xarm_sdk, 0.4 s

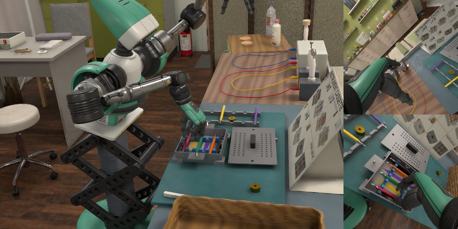R 417 -174 71, -33 -6 -94, 94 10 -34, 16, tips 15 28 124, 24 59 126, 6 59 125, -10 42 59, -22 41 53. L 479 280 409, 0 0 -100, -100 0 0, 96, tips 15 12 123, 21 -106 124, 4 -106 125, -13 -107 122, -28 -104 102. Base. Camera 893 -1366 765, -37 82 -43, 92 38 -8
right.set_servo_cartesian([416.8, -174.3, 70.8, -160.4, 1.1, 96.6])
right.set_gripper_position(141)
right.move_thumb(15.2, 28.1, 124.4)
right.move_index(24.3, 58.7, 125.8)
right.move_middle(6.3, 59.3, 124.9)
right.move_ring(-10.0, 41.8, 58.7)
right.move_little(-21.9, 40.9, 53.1)
left.set_servo_cartesian([479.4, 280.1, 409.3, 180.0, 0.0, -89.9])
left.set_gripper_position(850)
left.move_thumb(15.1, 12.0, 123.1)
left.move_index(21.1, -105.7, 124.2)
left.move_middle(4.0, -106.2, 125.3)
left.move_ring(-12.5, -106.9, 121.5)
left.move_little(-28.1, -104.4, 102.2)
base.move(0.0, 0.0, 0.0)

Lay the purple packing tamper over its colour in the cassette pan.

right.set_servo_cartesian([468.6, -93.6, 88.8, -166.2, 0.9, 97.3])
right.set_gripper_position(219)
right.move_thumb(15.3, 27.1, 124.4)
right.move_index(24.3, 66.7, 125.8)
right.move_middle(6.3, 65.9, 124.9)
right.move_ring(-9.9, 41.4, 61.8)
right.move_little(-21.3, 39.3, 57.3)
left.set_servo_cartesian([480.2, 280.5, 409.3, 180.0, 0.0, -89.9])
base.move(0.2, 0.1, 0.0)
